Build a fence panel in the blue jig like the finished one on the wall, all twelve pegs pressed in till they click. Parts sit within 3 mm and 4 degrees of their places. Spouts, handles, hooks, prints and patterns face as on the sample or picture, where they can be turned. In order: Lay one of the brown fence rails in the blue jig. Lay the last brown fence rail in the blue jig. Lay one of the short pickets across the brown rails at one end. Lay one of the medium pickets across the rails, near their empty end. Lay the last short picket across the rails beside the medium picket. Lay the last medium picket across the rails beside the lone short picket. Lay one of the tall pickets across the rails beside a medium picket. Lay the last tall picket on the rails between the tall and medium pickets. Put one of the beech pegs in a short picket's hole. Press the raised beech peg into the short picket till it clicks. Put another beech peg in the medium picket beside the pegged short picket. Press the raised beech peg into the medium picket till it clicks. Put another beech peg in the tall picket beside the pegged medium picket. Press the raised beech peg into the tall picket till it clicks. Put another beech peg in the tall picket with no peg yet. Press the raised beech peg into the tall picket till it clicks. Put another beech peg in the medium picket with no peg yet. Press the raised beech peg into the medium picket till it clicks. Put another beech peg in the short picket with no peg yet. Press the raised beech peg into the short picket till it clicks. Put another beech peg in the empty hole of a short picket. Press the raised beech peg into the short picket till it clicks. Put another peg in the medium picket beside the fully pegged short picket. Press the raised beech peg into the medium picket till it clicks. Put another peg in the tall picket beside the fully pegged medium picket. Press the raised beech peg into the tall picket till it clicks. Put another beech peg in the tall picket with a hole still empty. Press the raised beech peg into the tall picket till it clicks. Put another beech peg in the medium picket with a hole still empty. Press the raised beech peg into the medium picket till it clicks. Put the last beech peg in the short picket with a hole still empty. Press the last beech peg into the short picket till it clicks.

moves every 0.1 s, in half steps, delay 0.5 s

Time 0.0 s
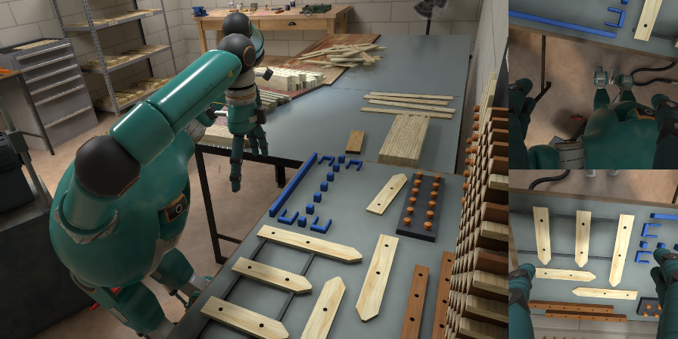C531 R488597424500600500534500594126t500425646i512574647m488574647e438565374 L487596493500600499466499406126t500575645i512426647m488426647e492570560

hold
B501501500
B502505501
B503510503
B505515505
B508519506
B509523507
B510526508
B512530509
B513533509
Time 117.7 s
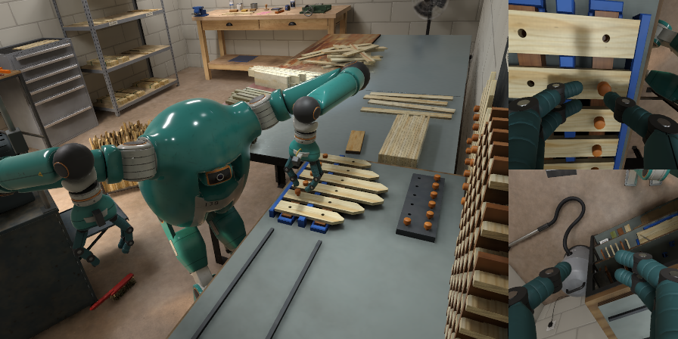C531 R406637409500600500577500564048t500467645i512532647m488532646e341600439 L524651483493600503412492546023t500520645i512480647m488480647e573592541

Lt500504504
Lt500505505
L503524497t500505505
L503514497t500506505
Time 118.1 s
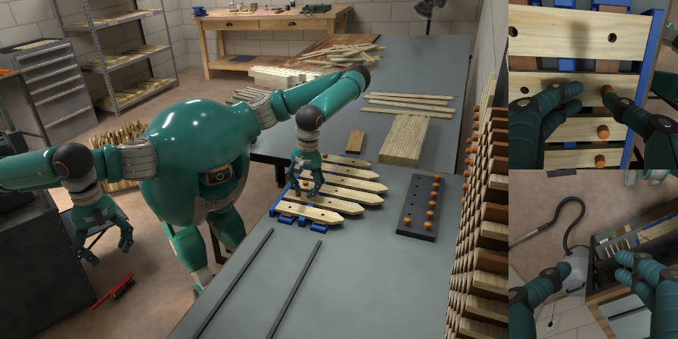C531 R406637409500600499577500564048t500467645i512532647m488532646e340600439 L524656483492600504412491546021t500518643i512480647m488480647e574593540

L505502496
L517486489t500506504
L534472478t500505502
L559472464498500494500t500499499
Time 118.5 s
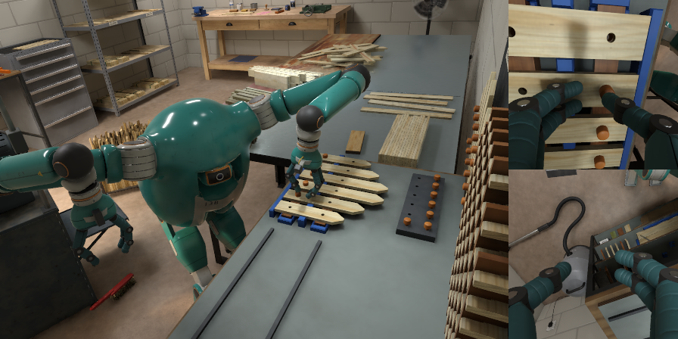C531 R406637409500600500577500564048t500467645i512532647m488532646e341600439 L524656483491599504412490547020t500518643i512480647m488480647e574594540

L577482455497500493500t500497498e499498498
L588492449495500493500t500497498e500502494
L589496447495500493500t500498498e499504485
L589500447495500493500t500499499
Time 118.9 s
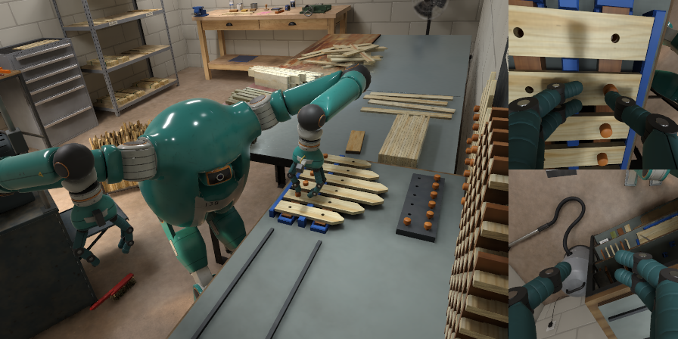C531 R406637409500600500577500564048t500467645i512532647m488532646e340600439 L526654482491600505412490546025t500523648i512480647m488480647e574593540

L588500449497500493500
L588500449497500493500
L589500447495500493500
L587502447495500493500
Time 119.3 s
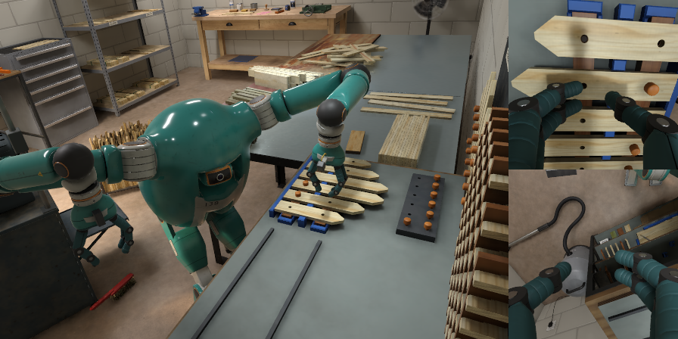C531 R406637409500600500577500564048t500467645i512532647m488532646e340600439 L542650473495600503412494546024t500522647i512481647m488480647e573593540

L588502449497500493500e488504458
L582506451497500493500
L573510455495500493500
L549526471
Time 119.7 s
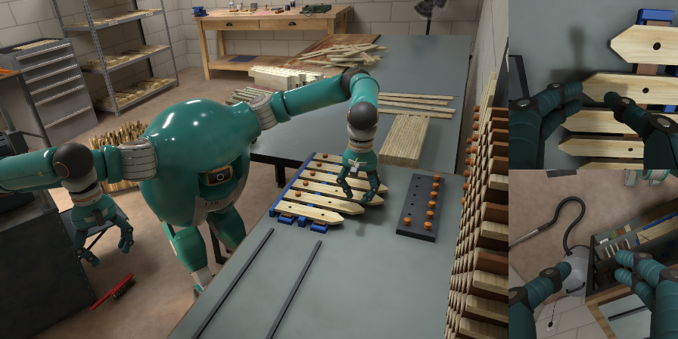C531 R406637409500600500577500564048t500467645i512532647m488532646e341600439 L561650461499600500411499546023t500521646i512481647m488480647e573596534

L523534487t500496500i500504500m500505500
L509534495t500495500i500505500m500506500
L502528499t500495500i500505500m500506500
L500516500t500495500i500505500m500506500
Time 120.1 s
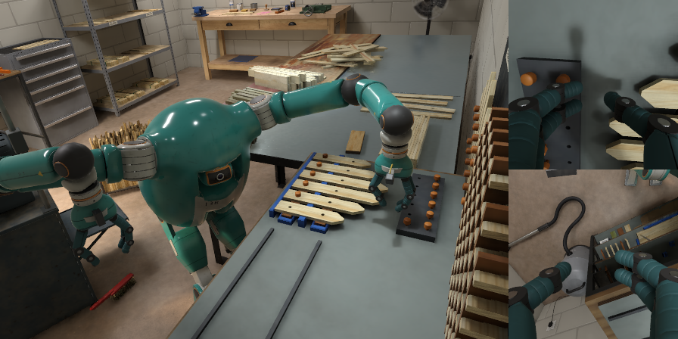C531 R406637409500600500577500564048t500467645i512532647m488532646e340600439 L580650450503600498411504546023t500521646i512481647m488480647e571598525

Lt500495500i500505500m500505500
Lt500499500i500501500m500501500
Lt500495498i500504498m500504498
Lt500490495i500507496m500507496
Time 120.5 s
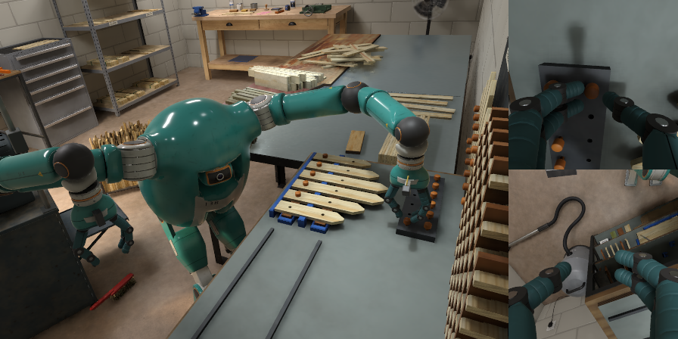C531 R406637409500600500577500564048t500467645i512532647m488532646e340600439 L587657446505600497411505546017t500518646i512483647m488483647e570602521

Lt500487494i500509496m500509496
L498498501
L497486499i500510497m500508497
L496472500
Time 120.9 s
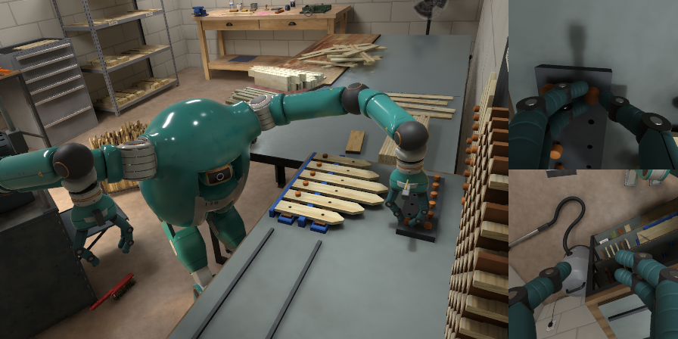C531 R406637409500600500577500564048t500467645i512532647m488532646e340600439 L587659446505600497411506546010t500514646i512486647m488488647e570603521

L481458505
L460452513
L432462524
L412478532
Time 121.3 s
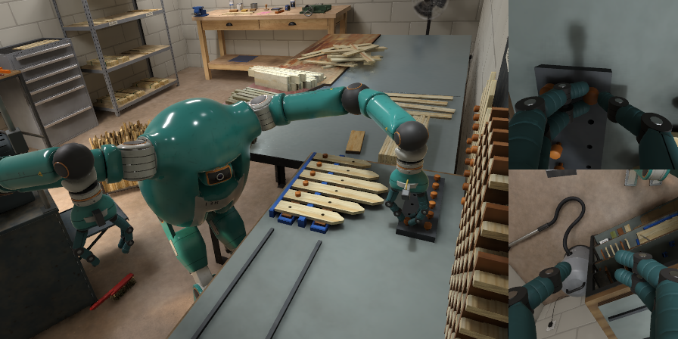C531 R406637409500600500577500564048t500467645i512532647m488532646e340600439 L587659446505600497411506546007t500513645i512487646m488489646e570603521

L400490534e504478533
L398496535e500478523
L396498536
L398500535
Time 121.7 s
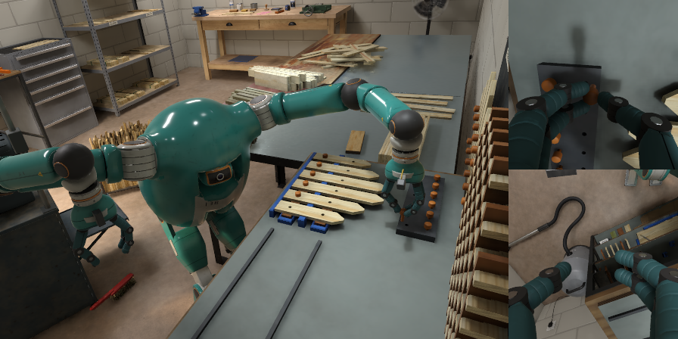C531 R406637409500600500577500564048t500467645i512532647m488532646e340600439 L583651447505600497412506546007t500513645i512488646m488489646e570599523

L398500535
L400500534
L398500535e489482487
L396500536e483478479
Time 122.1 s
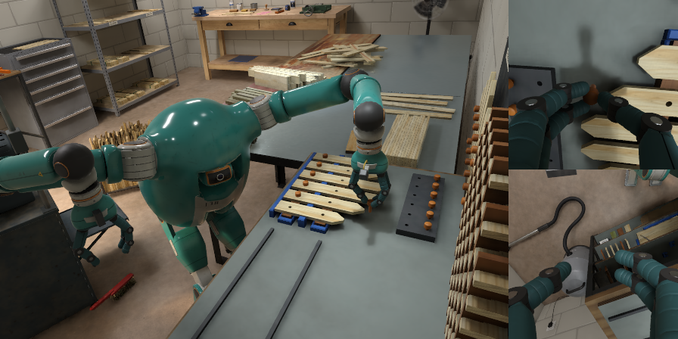C531 R406637409500600500577500564048t500467645i512532647m488532646e340600439 L562647455506600497412507546007t500513645i512488646m488489646e571594530

L402502534503500501500e483482472
L407504532e479482467
L430506523
L456508515
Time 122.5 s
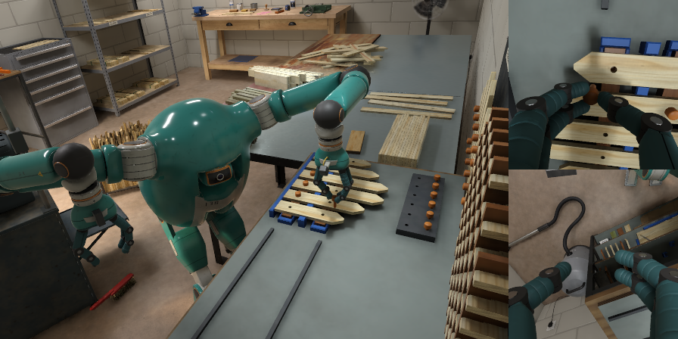C531 R406637409500600500577500564048t500467645i512532647m488532646e340600439 L540647462506600496412507546007t500513645i512488646m488489646e570591530

L481506507
L494502502
hold
hold
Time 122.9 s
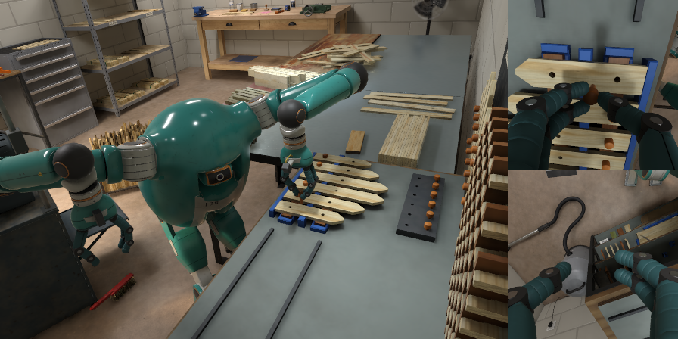C531 R406637409500600500577500564048t500467645i512532647m488532646e341600439 L518647470506600497412507547007t500513645i512488646m488489646e566587525

L503510501494500502500
L501520504490500502500
L499526503
L500528500
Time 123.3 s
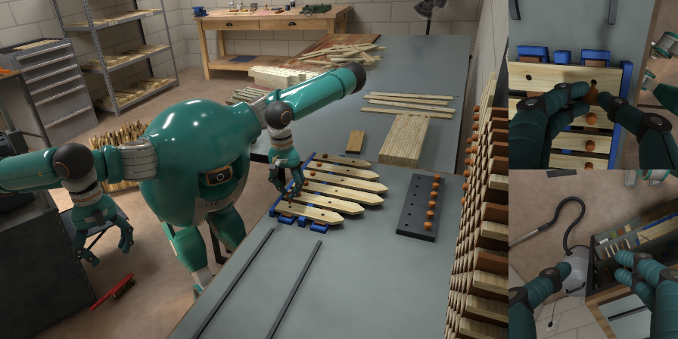C531 R406637409500600500577500564048t500467645i512532647m488532646e341600439 L512649472506600497412506546007t500513645i512488646m488489646e565586522

L500528500
L500524500t500491497i500508497m500506498
L500518500t500497499i500503499m500502499
L500510500t500501500i500499500m500499500
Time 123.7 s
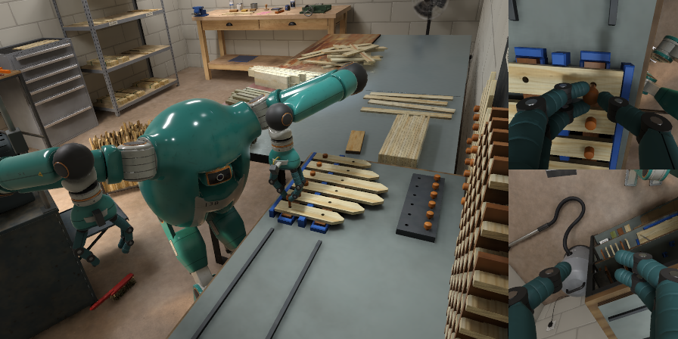C531 R406637409500600500577500564048t500467645i512532647m488532646e341600439 L512651472505600493412508546007t500513645i512488646m488489646e566587523

L501510502t500503500i500498500m500498500
Lt500504500i500497500m500497500
Lt500504500i500496500m500496500
Lt500505500i500495500m500494500
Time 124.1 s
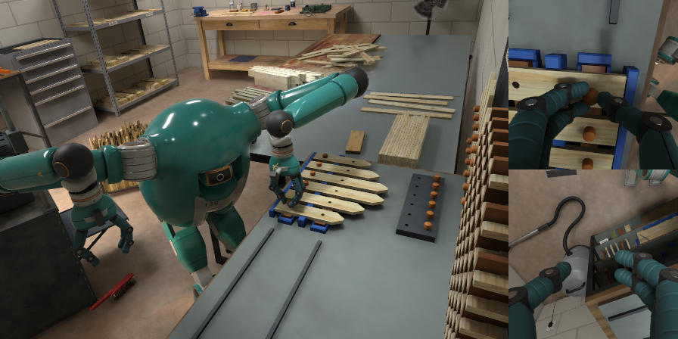C531 R406637409500600500577500564048t500467645i512532647m488532646e341600439 L512656472505600493412508546007t500512645i512488646m488489646e567590522

hold
L499496498i500498500m500496501
L499482498503500503500
L503468497505502507500t500501501e501486513
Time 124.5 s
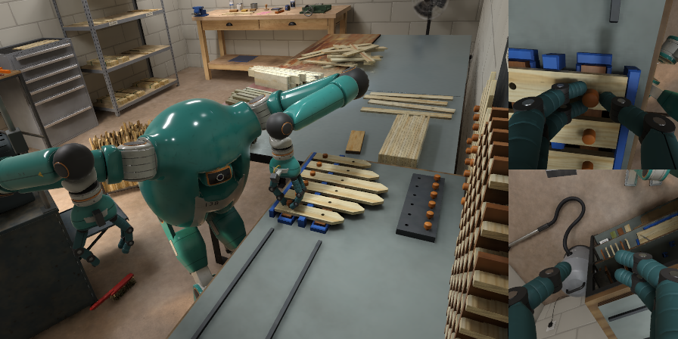C531 R406637409500600500577500564048t500467645i512532647m488532646e341600439 L512657472505600493412508546013t500516645i512484647m488487646e567591522

L513466491509500512500
L524472484512500515500
L524488484511500513500
L520504486508500510500
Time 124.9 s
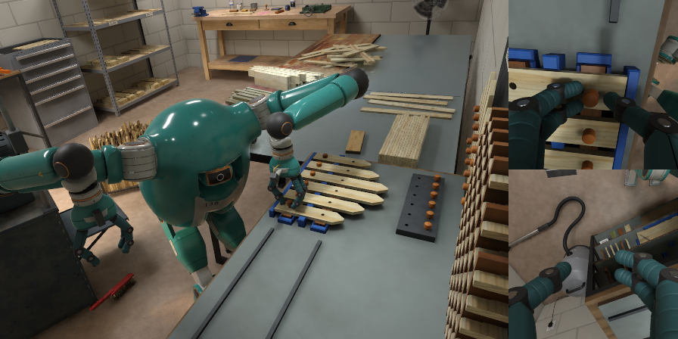C531 R406637409500600500577500564048t500467645i512532647m488532646e341600439 L512657472505600493412507546022t500520645i512480647m488481646e567590522

L512520491
L503530497503500501500
L498538501
L501544502
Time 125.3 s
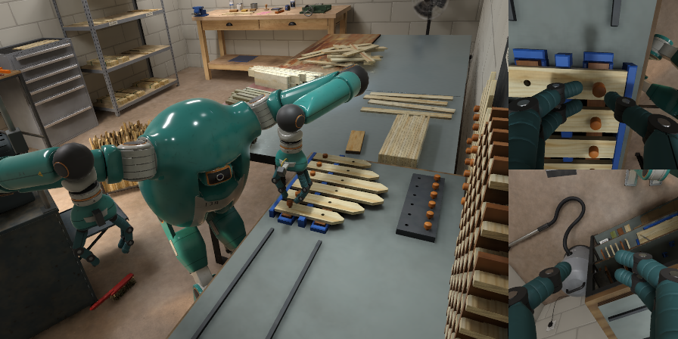C531 R406637409500600500577500564048t500467645i512532647m488532646e340600439 L515650470495600500412496547023t500521646i512480647m488480647e567589524

L504544500t500499500
hold
Lt500502503
hold
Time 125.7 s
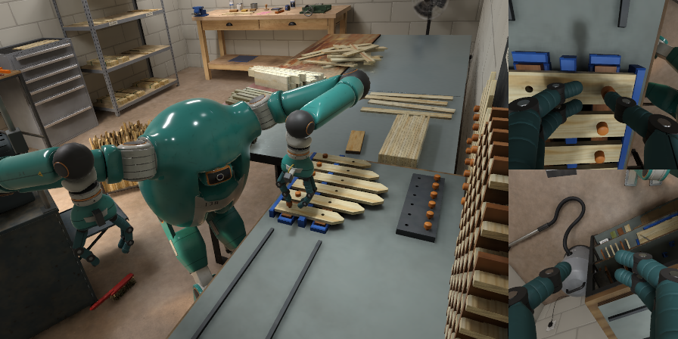C531 R406637409500600500577500564048t500467645i512532647m488532646e340600439 L516653468491600504412491547024t500522646i512480647m488480647e568593524

L504524500
L504514500t500503504
L508502499t500504504e496488501
L523486493e499486509
L542472488
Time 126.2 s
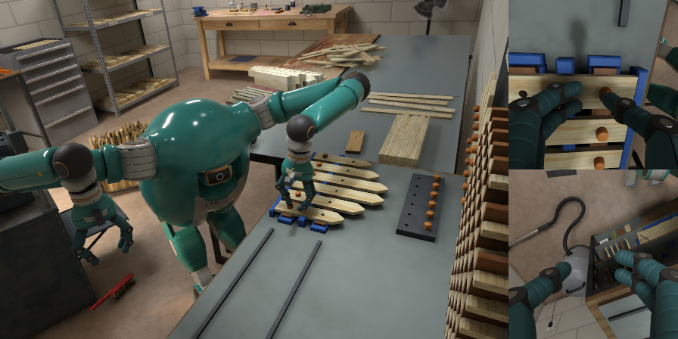C531 R405637409500600500577500564048t500467645i512532647m488532646e341600439 L516656468490599504412489547021t500519643i512480647m488480647e569595523

L568470476496500495500t500499499
L588480468495500493500t500498498
L596492465498500494500
L598498464498500494500
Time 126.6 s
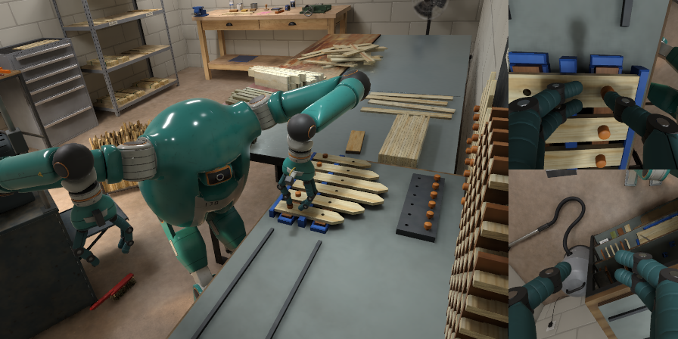C531 R406637409500600500577500564048t500467645i512532647m488532646e340600439 L518655468491599505412490546024t500522647i512480647m488480647e569594524

L600500464495500493500e503506501
L598500464495500493500e499500498
L596500465498500494500
L596500465498500494500
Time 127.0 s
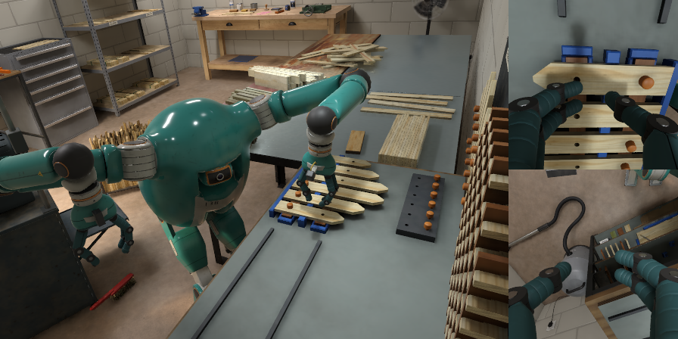C531 R406637409500600500577500564048t500467645i512532647m488532646e340600439 L533650463494600503412493547023t500521646i512480647m488480647e570593527

L596500465495500493500
L596498465495500493500
L598498464497500493500
L595502463497502493500
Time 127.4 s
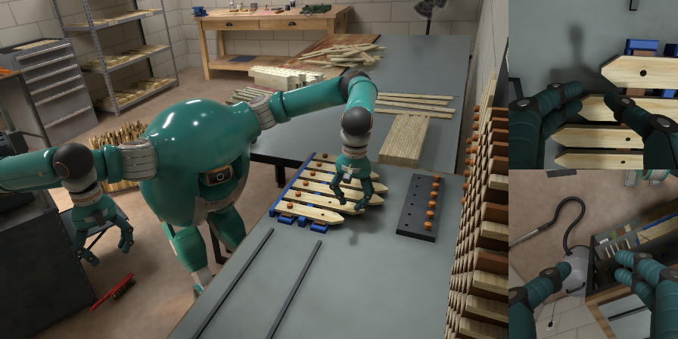C531 R406637409500600500577500564048t500467645i512532647m488532646e340600439 L555650455498600501412498547023t500521646i512480647m488480647e571595528

L591506465
L585510469498500494500
L557522480
L528534489t500495500i500504500m500505500
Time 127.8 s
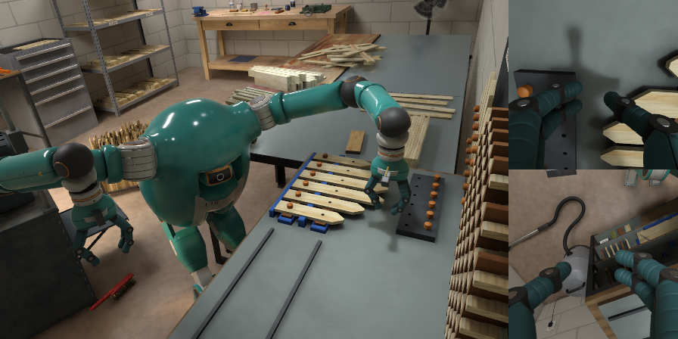C531 R406637409500600500577500564048t500467645i512532647m488532646e340600439 L577650447501600498411502546023t500521646i512480647m488480647e570598523

L510536494t500494500i500505500m500506500
L503528497i500505500
L500516500t500494500i500505500m500506500
L500506500t500495500i500505500m500505500
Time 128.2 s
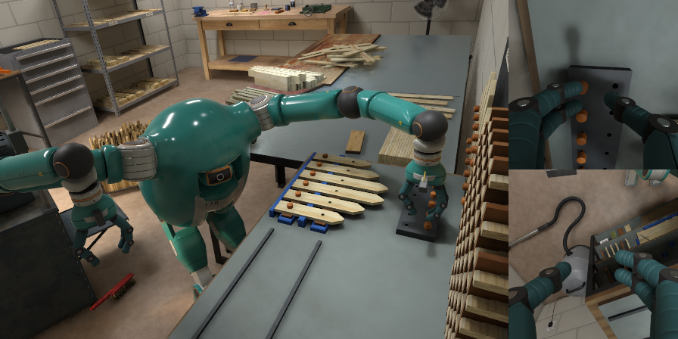C531 R406637409500600500577500564048t500467645i512532647m488532646e341600439 L596652441504600497412505547023t500521646i512480647m488480647e565602512

Lt500499499i500501499m500502499
Lt500495497i500503498m500505497
Lt500490495i500506497m500508496
Li500505498
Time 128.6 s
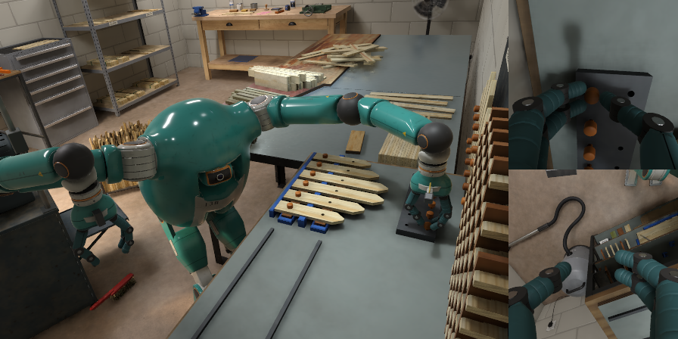C531 R406637409500600500577500564048t500467645i512532647m488532646e341600439 L598659440505600497412505547013t500515646i512485647m488485647e564606509

L500498500t500491497
L500486500t500492497
L496472501
L481460505
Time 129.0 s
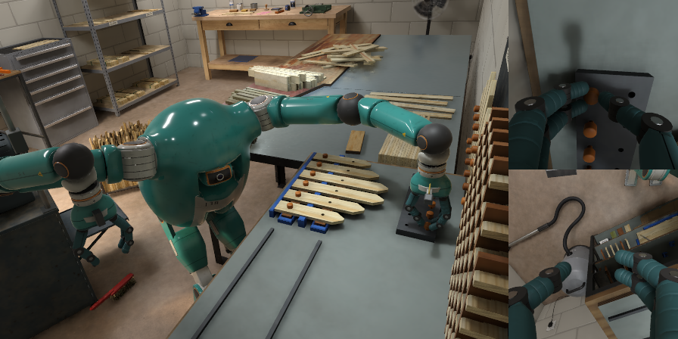C531 R406637409500600500577500564048t500467645i512532647m488532646e341600439 L598659440505600497412506547009t500514645i512487646m488487647e565606509

L460454513
L433462521
L410478528e521470554
L397490533501500502500m500508497e517472556
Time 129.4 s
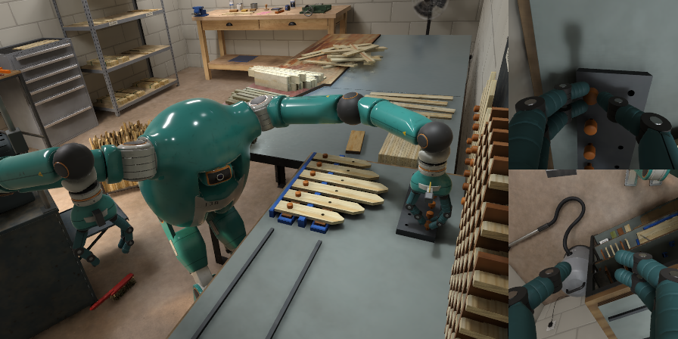C531 R406637409500600500577500564048t500467645i512532647m488532646e340600439 L598657440505600497412506547008t500513645i512488646m488487646e564605509

L395496534t500490496i500506498m500509497
L397500533t500489495i500507498m500510496
L396502531
L397502533t500489495
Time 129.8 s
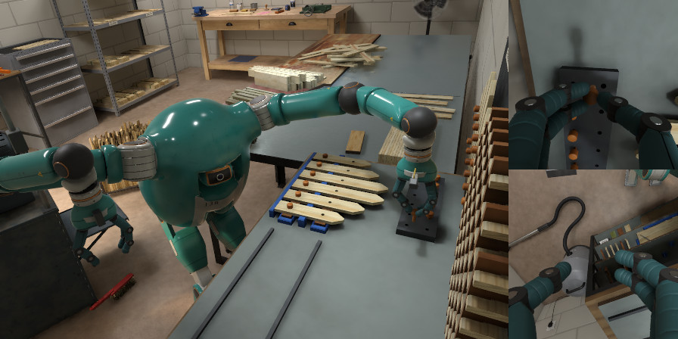C531 R406637409500600500577500564048t500467645i512532647m488532646e340600439 L587649443505600497412506547008t500513645i512488646m488487646e567600515

L397500533m500511496
L399502533e494482502
L406504530
L429504521
